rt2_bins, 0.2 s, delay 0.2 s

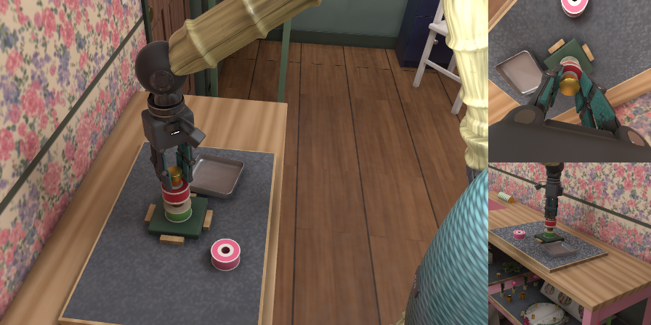R 699 0 157, 0 0 -100, 63 78 0, 32. Camera 380 549 730, 23 -72 -66, -95 -32 2

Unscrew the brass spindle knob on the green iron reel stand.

0 128 128 128 128 126 210 201
